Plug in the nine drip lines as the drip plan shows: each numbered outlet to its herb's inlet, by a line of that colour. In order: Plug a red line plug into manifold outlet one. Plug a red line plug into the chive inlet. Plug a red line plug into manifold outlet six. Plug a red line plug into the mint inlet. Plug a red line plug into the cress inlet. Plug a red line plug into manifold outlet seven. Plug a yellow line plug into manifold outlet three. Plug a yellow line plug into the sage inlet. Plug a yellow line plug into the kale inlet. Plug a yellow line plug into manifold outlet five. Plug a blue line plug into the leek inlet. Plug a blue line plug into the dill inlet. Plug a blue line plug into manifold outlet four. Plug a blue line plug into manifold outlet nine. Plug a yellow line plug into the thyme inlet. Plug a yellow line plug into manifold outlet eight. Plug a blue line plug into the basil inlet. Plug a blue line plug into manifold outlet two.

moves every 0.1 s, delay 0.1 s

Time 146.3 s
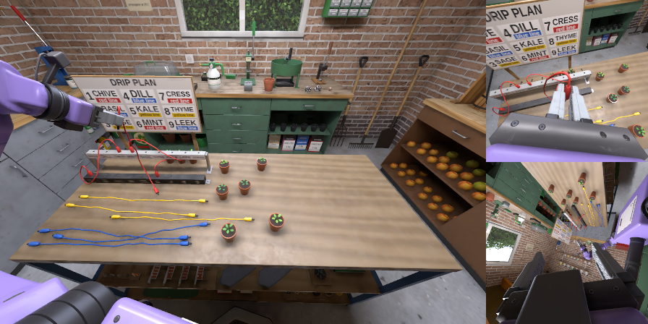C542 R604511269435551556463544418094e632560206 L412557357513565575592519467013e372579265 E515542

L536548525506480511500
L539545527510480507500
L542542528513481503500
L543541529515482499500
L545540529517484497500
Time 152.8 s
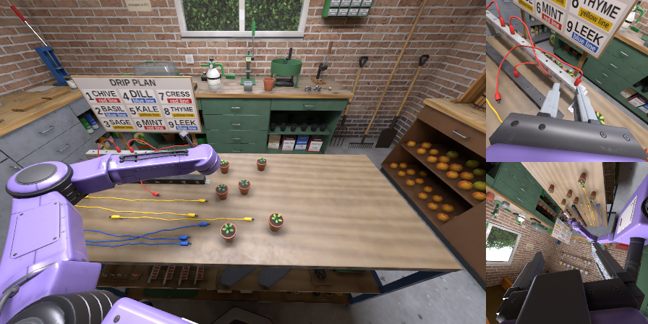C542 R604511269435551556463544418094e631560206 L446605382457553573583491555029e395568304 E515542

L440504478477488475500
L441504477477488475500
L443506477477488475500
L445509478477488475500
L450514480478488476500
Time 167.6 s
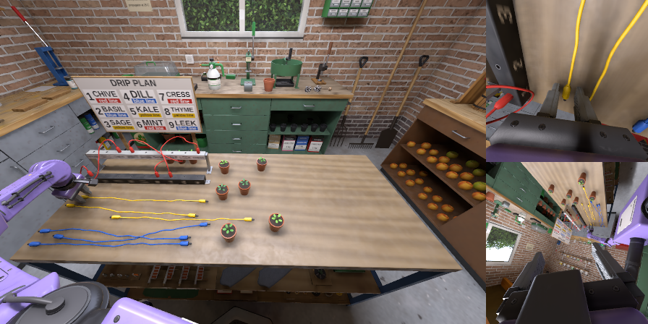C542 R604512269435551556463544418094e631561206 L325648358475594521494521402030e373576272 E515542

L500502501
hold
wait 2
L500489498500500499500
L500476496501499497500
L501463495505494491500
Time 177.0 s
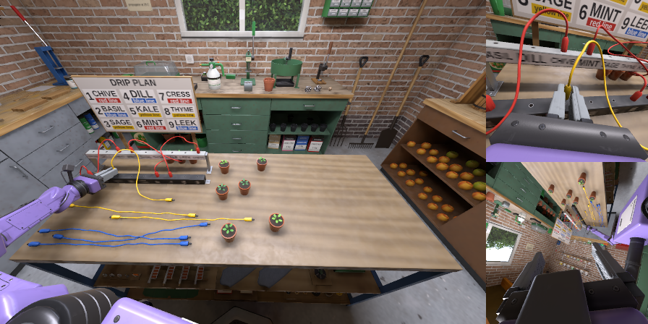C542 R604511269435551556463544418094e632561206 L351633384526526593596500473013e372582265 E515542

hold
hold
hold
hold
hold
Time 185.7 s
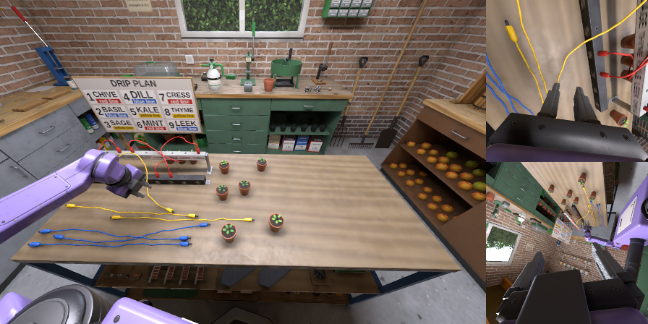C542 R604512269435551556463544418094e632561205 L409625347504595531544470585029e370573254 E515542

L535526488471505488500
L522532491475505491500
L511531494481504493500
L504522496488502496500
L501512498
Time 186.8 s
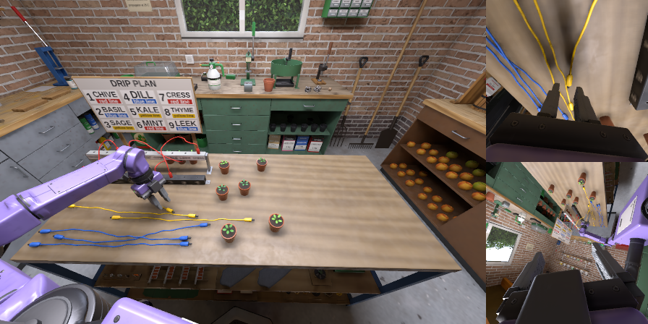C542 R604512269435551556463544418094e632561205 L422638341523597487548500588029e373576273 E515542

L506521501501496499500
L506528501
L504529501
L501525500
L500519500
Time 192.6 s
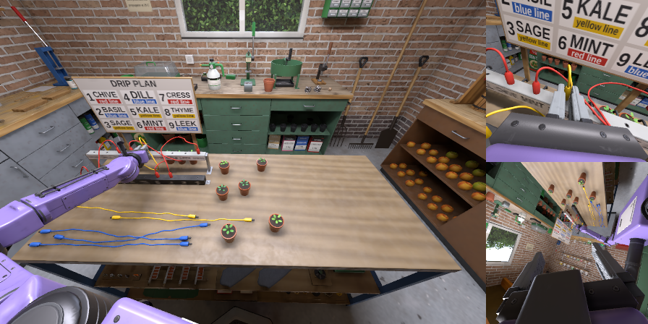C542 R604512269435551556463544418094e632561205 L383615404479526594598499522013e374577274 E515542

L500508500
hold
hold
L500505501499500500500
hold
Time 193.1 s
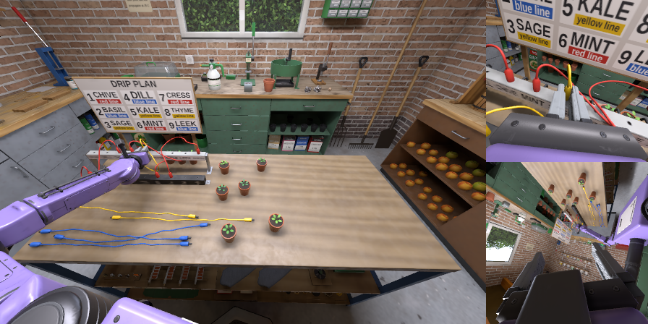C542 R604512269435551556463544418094e631561206 L383616404479525595598499522013e374578275 E515542

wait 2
L500508500
L500513500498500499500
L500516501497500499500
L500518501496500499500
L500518501
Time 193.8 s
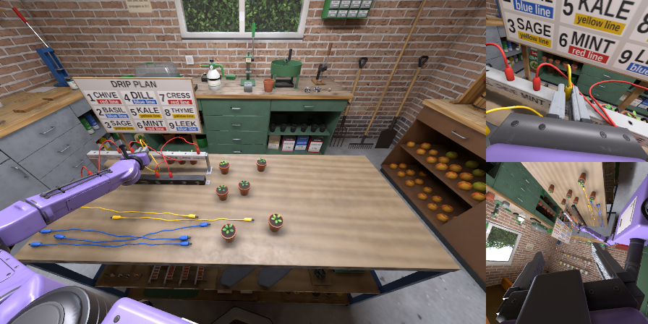C542 R604513269435550556463544418094e631561206 L383617404479525595598499522013e374578276 E515542

L500513501
L500507501
L500502500499501500500
L500500500
hold
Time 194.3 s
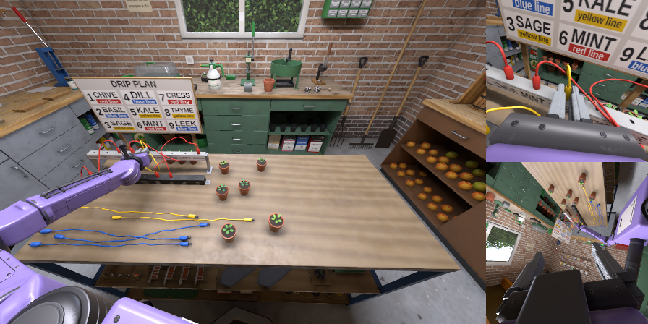C542 R604513269435551556463544418094e631561206 L383618404479525594598500522013e374578275 E515542

hold
hold
L500503501499500499500
L500506501498500499500
L500510501497500499500
L500514502496500499500
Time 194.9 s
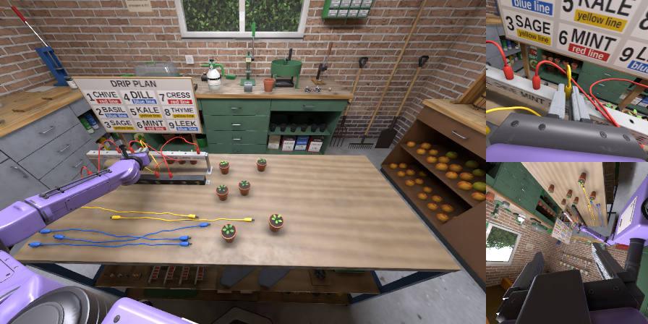C542 R604512269435551556463544418094e631561206 L383618404479526594598499521013e374578275 E515542

L500515501
hold
hold
hold
L500507500498500500500
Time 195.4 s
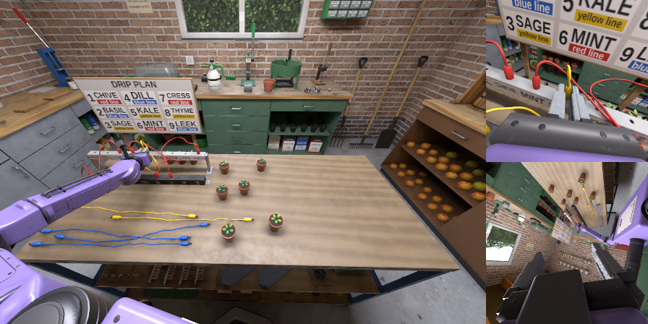C542 R604513269435550556463544418094e631562206 L383618405479526594598500522013e374578276 E515542

L500501500500500500500
L500500500
hold
hold
hold
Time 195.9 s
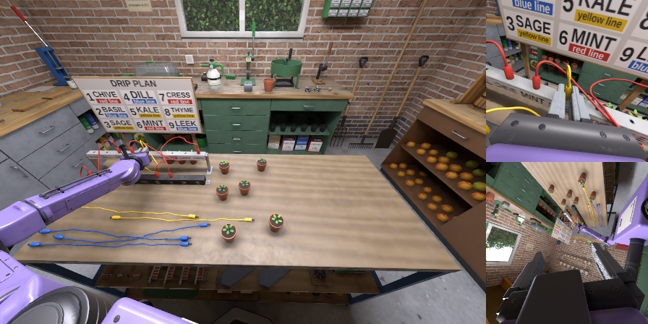C542 R604512269435551556463544418094e632561205 L383618404479526594598500522013e374578275 E515542

hold
L500500500500500500517
hold
hold
hold
L501500498
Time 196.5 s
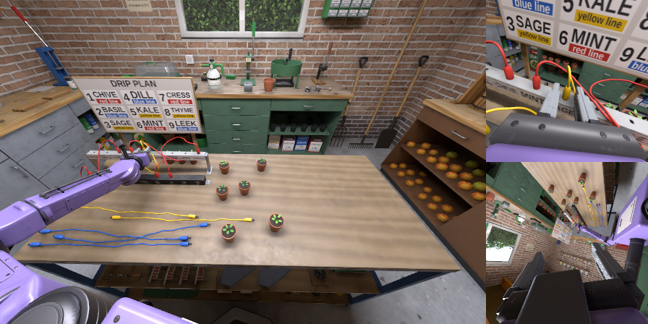C542 R604512269435551556463544418094e632561205 L383618404479526594598500522030e374578275 E515542

L503498489
L506494476499501501500
L508485462497504505500
Re500500501 L510477453495508511500e489492451
L508478452492512517500e492488450
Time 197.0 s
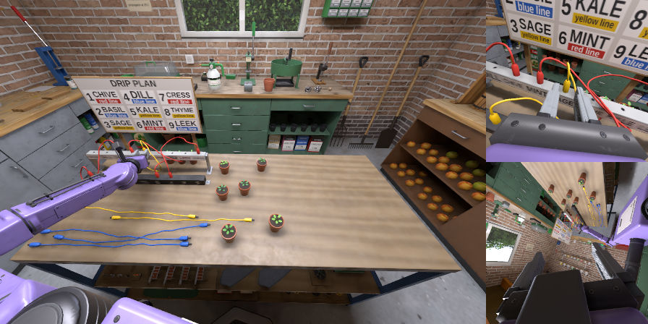C542 R604512269435551556463544418094e632561205 L385615395480527594598503520030e372577268 E515542

Re500500500 L505484456489515522500e495482454
L501493463487517525500e498478461
L497501468486517526500
L495506471485517526500
L493509471483516526500
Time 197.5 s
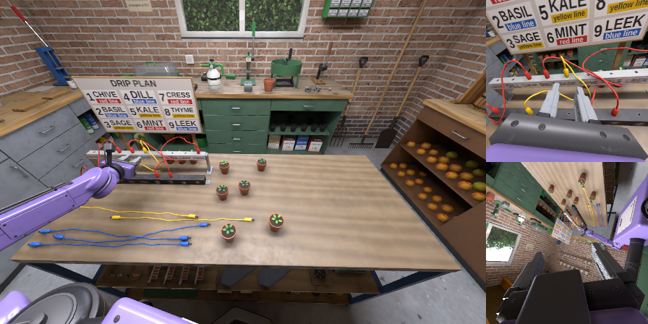C542 R604512269435551556463544418094e632561205 L386611378490537592594535496030e370570250 E515542

L493511471482515525500
L493512471480515524500
L493513471479514523500e516445501
L492513471478514523500e522440508
L492514471477514521500e528438514
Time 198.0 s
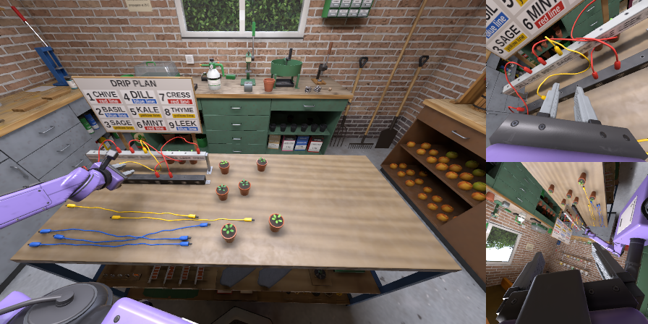C542 R604512269435551556463544418094e632561206 L383615366491558581572560465030e373553245 E515542

L492514471475514520500e529445517
L492513471474514519500e524460514
L492513470473514517500e515477509
L492513468472514515500e507489505
L492513467472515513500e501498503
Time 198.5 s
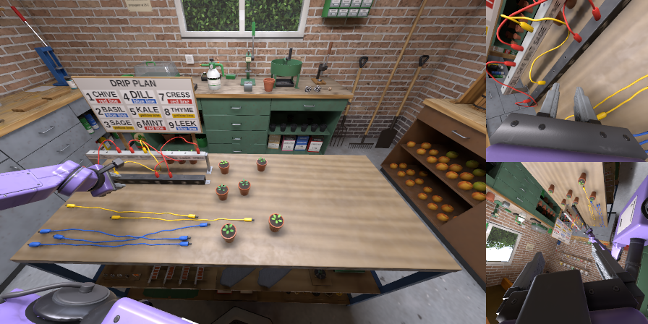C542 R604512269435551556463544418094e631561205 L379621354485580559545558432030e383533250 E515542

L492513467471515512500e500499506
L492514468471516511500e502498511
L492515469471516510500e504496517
L492518471471517509500e505496522
L492523474473516508500e503500527
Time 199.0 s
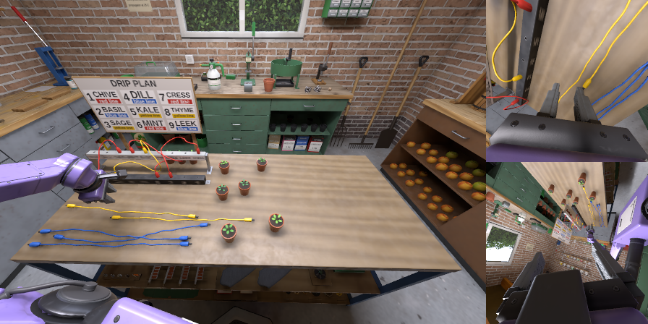C542 R604512269435551556463544418094e632561205 L376627341480594527518530406030e384532253 E515542

L493527479476515506500e501505530
L496528486481512505500e499508528
L498525492486509503500e498510524
L499517497
hold
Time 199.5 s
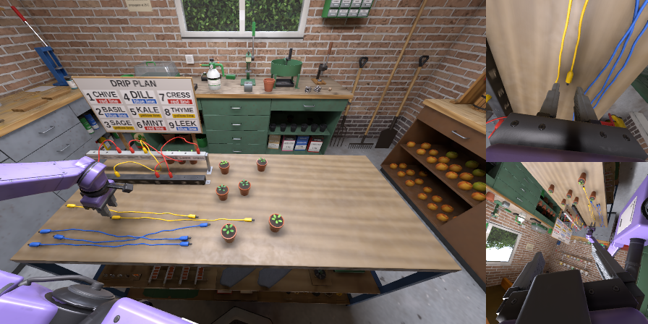C542 R604512269435551556463544418094e632561205 L374637334475597502499502400030e385533264 E515542

hold
hold
hold
hold
L501510499500501500491
L502520499500502500500
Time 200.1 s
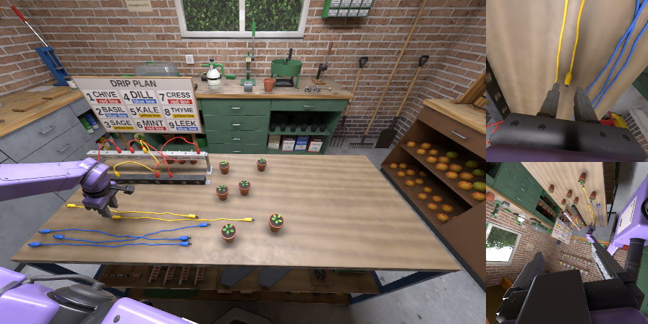C542 R604512269435551556463544418094e632561205 L374638334475597501498500400030e384535266 E515542

L502528499
L501529500e495514512
L500525500
L501519500
L501511500
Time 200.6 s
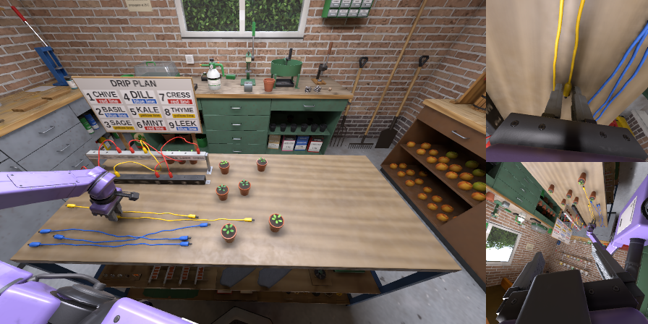C542 R604512269435551556463544418094e632561205 L374648333475597501496500400021e382540270 E515542

hold
L500503499500500500479
hold
hold
hold
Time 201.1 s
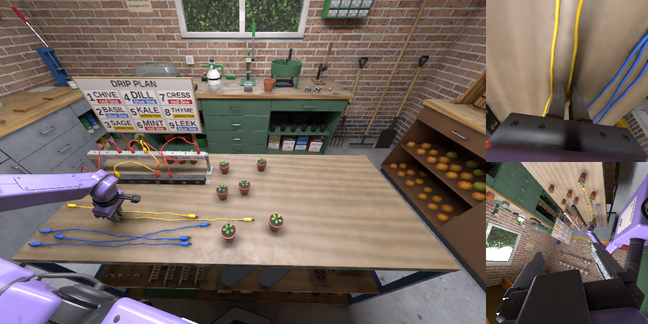C542 R604512269435550556463544418094e631561206 L374650334475597501496500400013e382541271 E515542

hold
hold
L500491502501500500500
L500477502502500500500
L500460504509497500500e509474476
L501450504516493499500e511470464
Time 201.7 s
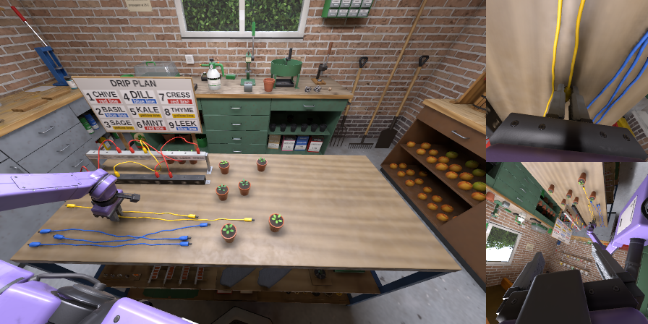C542 R604512269435551556463544418094e632561205 L375648333475597502496501400013e382539269 E515542

R501500498 L504451507524490498500e508476455
L507458512529489497500e500491450
L511466520531489496500e491507452
L515472526532490494500e488516459
L519476530532491493500
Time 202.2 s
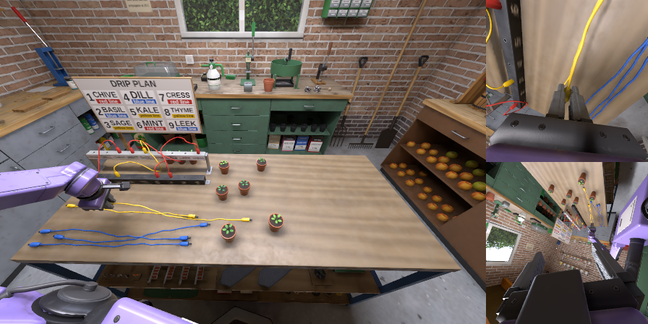C542 R604512269435551556463544418094e631561206 L376629338475592530509533406013e384532252 E515542

L523478532533493491500
L525480533533494489500
L526481534532495486500
L527483534530496483500
L528484533529497481500
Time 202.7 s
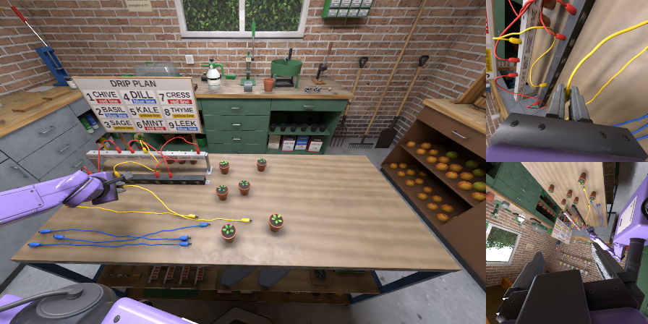C542 R604512269435551556463544418094e631561206 L385620351481573566525569432013e378543241 E515542

L528484533527497478500
L528484532524497476500
L528484531521497473500
L528484530517497471500
L527485530514496469500
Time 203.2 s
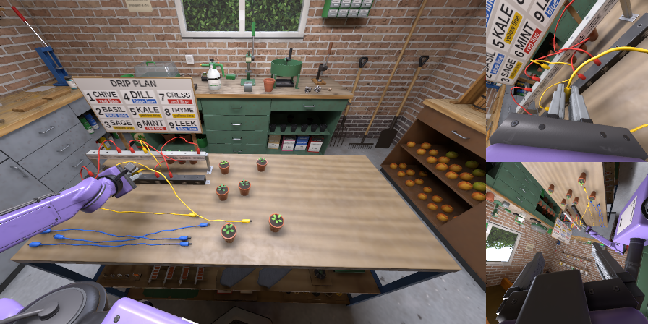C542 R604512269435551556463544418094e632561206 L397614364496547588552576461013e371563240 E515542

L527485530512495468500
L526486529509494468500
L525486529507493467500
L524486528505491467500
L523488529504490467500
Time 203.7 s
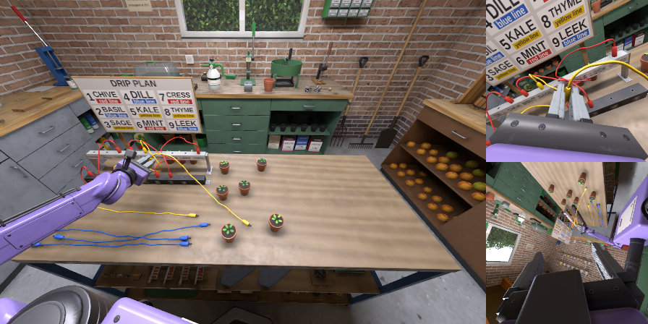C542 R604512269435551556463544418094e632561205 L408608376507531595583550477013e370576249 E515542

L519498534502489468500
L514510540501488470500
L508520545500489476500
L504524546500491482500
L502519540500495489500
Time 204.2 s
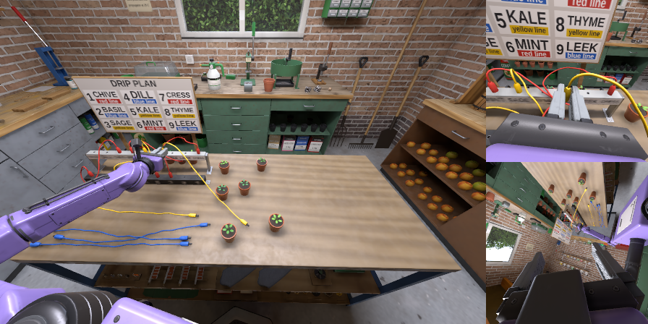C542 R604512269435551556463544418094e632561206 L415608392505525597599509493013e372579267 E515542

L501512530
L500506517
hold
hold
hold
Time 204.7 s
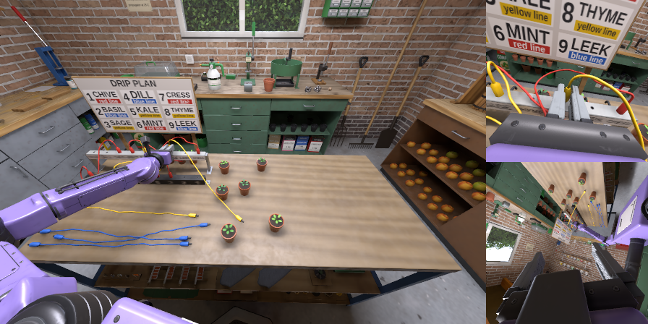C542 R604512269435551556463544418094e632561205 L416613403503525597600500497013e376577279 E515542

hold
hold
L500501501
L500502501
L500504501
L500506501
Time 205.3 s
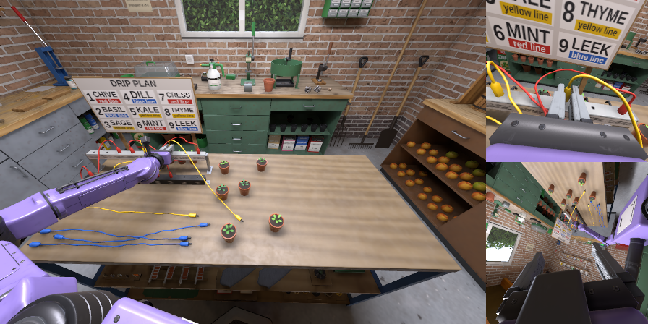C542 R604512269435551556463544418094e632561205 L416614404503525597600500497013e376577279 E515542

L500507500
L500507500
L500506499
L500505499499500500500
hold
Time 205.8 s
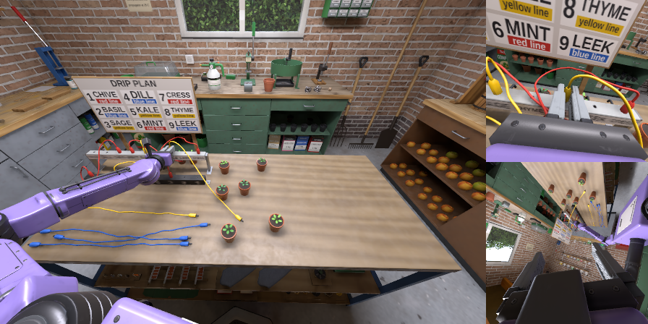C542 R604512269435551556463544418094e632561206 L416615404503524597600500497013e376577280 E515542

hold
hold
L500508500498500500500
L500512500
L500515500497500500500
R500500501 L500516500496500500500
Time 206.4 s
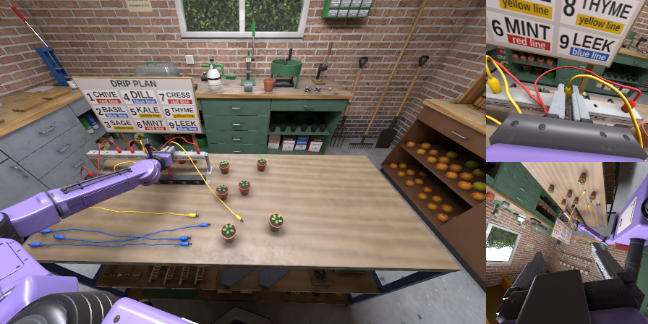C542 R604512269435551556463544418094e632561206 L415616404503525597600500497013e376577281 E515542

L500516500
L500513500
L500505500498500499500
L500499500499500499500
L500498500
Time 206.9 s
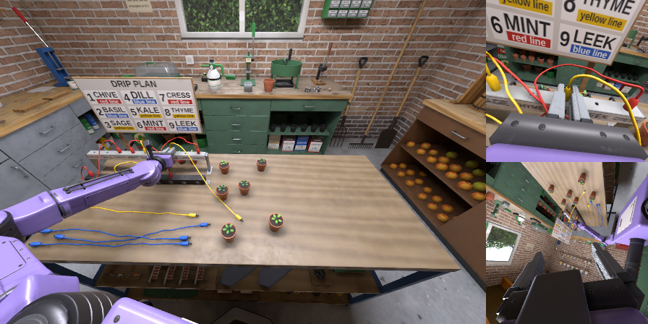C542 R604512269435550556463544418094e631561206 L415618405502525597600500498013e377577282 E515542

hold
hold
L500497499501500500500
hold
hold
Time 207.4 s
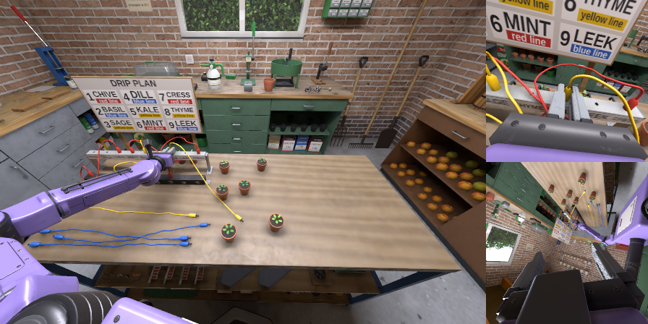C542 R604512269435551556463544418094e632561205 L416618404503526596600500498013e377577280 E515542

hold
L500498499501500500516
hold
hold
hold
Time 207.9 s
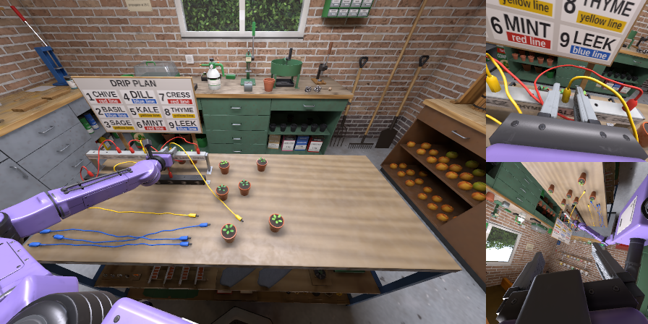C542 R604512269435551556463544418094e632561205 L416617404503525597600500497029e377577280 E515542

L500500493499500500500
L499497481
L499489465496498498500
L500479452492496496500
L511477446486493493500e488503462
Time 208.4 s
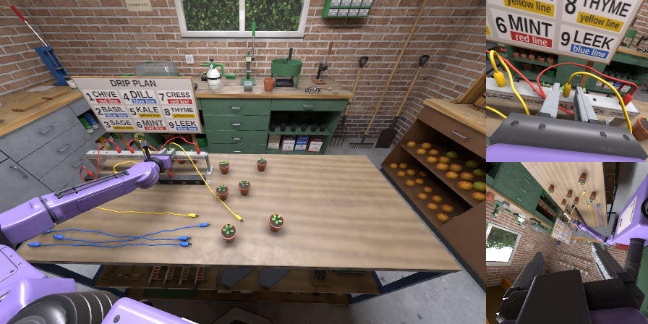C542 R604512269435551556463544418094e632561205 L415615397502527596600498499029e373578271 E515542

L527486446478491491500
L544499450473489489500
L555510454470488488500
L561516456469487487500
L563518457469487487500e517487549
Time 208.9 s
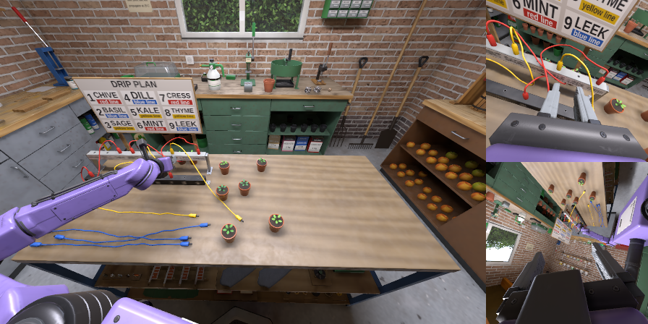C542 R604513269435551556463544418094e632562205 L426612378495552585598488513029e372578269 E515542

L563518457469487487500e523487553
L564517458469487488500
L565517458469487488500
L565517458469487487500
L565516458469487487500
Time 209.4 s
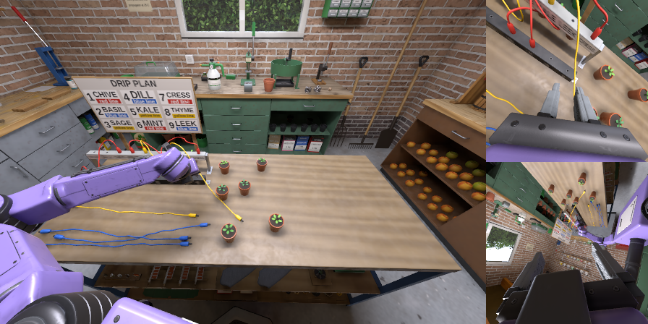C542 R604512269435551556463544418094e632561205 L452619361495584554590481538029e382572290 E515542

L565515457469487487500
L566515457470487487500
L566517457469486487500
L561521461470487487500
L553527466471487487500e528525522
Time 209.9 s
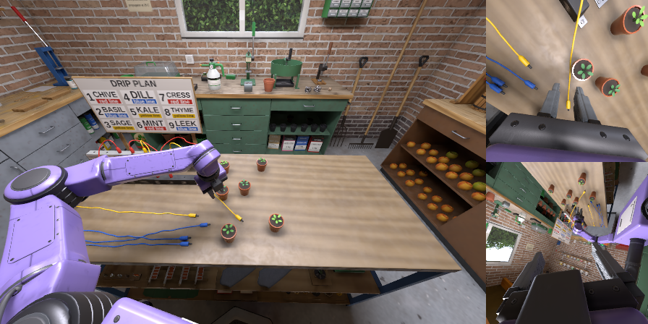C542 R604512269435551556463544418094e632561205 L478625343505599514578487561029e397570306 E515542

L538531475476489489500e519528513
L523530484482492492500
L510523493489495494500
L504514497
hold
